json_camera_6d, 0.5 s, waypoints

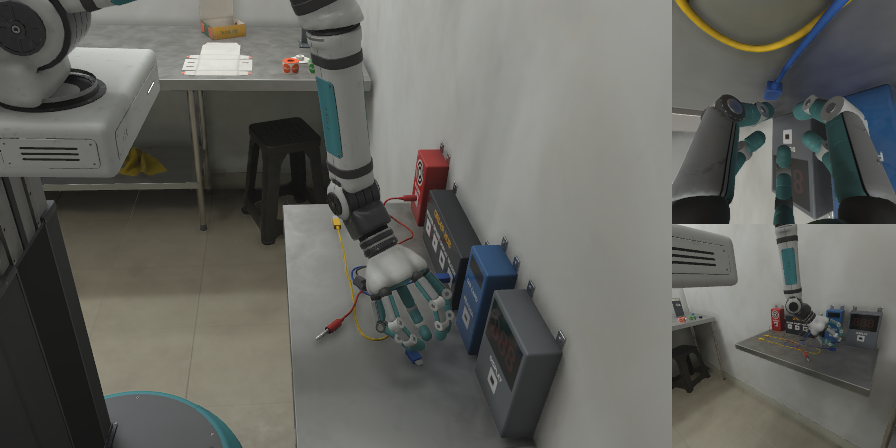R 144 175 936, 46 88 -9, 82 -46 -34, 45, tips 0 -31 147, 29 -10 146, 18 25 146, -18 25 147, -29 -9 147. Camera 1511, 4 -83 -55
{"arm": {"position": [0.144, 0.175, 0.936], "rotation": [0.337, -0.083, 0.938, 0.822, -0.460, -0.336], "gripper": 0.045, "thumb": [0.000, -0.031, 0.147], "index": [0.029, -0.010, 0.146], "middle": [0.018, 0.025, 0.146], "ring": [-0.018, 0.025, 0.147], "little": [-0.029, -0.009, 0.147]}}

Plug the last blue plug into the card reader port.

{"arm": {"position": [0.129, 0.192, 0.944], "rotation": [0.557, 0.002, 0.831, 0.782, -0.339, -0.523], "gripper": 0.045, "thumb": [0.000, -0.031, 0.147], "index": [0.029, -0.010, 0.147], "middle": [0.018, 0.024, 0.146], "ring": [-0.018, 0.024, 0.147], "little": [-0.029, -0.009, 0.147]}}
